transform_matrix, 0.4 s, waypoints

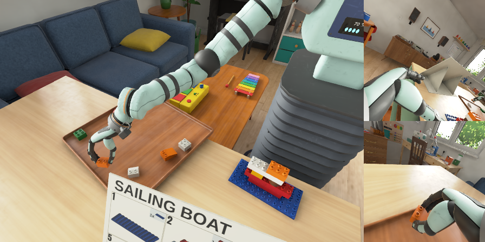R 593 -511 62, 35 17 -92, 44 -90 0, 26, tips 13 20 104, 17 59 105, 3 59 105. L 362 278 153, 10 -98 -16, -99 -11 5, 81, tips 13 10 103, 18 -89 104, 3 -89 105. Base. Camera 754 -138 549, -61 -38 -70, -53 85 0
right matrix: 0.827 0.444 0.346 0.593 0.409 -0.896 0.171 -0.511 0.386 0.001 -0.923 0.062; gripper: 0.026; thumb: 0.013 0.020 0.104; index: 0.017 0.059 0.105; middle: 0.003 0.059 0.105
left matrix: 0.063 -0.993 0.102 0.362 -0.151 -0.110 -0.982 0.278 0.987 0.047 -0.156 0.153; gripper: 0.081; thumb: 0.013 0.010 0.103; index: 0.018 -0.089 0.104; middle: 0.003 -0.089 0.105
base: 0.000 0.000 0.000

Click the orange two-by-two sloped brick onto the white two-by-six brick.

right matrix: 0.780 0.534 0.325 0.575 0.493 -0.845 0.205 -0.473 0.385 0.000 -0.923 0.071; gripper: 0.011; thumb: 0.014 0.038 0.099; index: 0.017 0.047 0.102; middle: 0.004 0.053 0.102
left matrix: 0.062 -0.993 0.102 0.362 -0.151 -0.110 -0.982 0.278 0.987 0.045 -0.157 0.153
